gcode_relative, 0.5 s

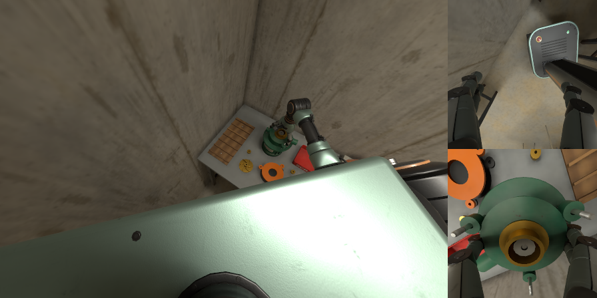R 458 -420 144, 0 0 -100, 97 24 0, 112, tips 0 -64 147, 12 66 147, -12 66 147. L 70 274 53, 0 0 -100, -27 -96 0, 126, tips 0 75 146, 12 -74 147, -12 -74 147. Base. Camera 112 -16 866, 42 -10 -90, -23 -97 0

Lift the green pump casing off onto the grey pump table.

T1 G91 G1 X-2.4 Y0.4 Z59.9 A0.0 B0.0 C0.0 S98.0
T2 G91 G1 X0.6 Y-0.3 Z0.0
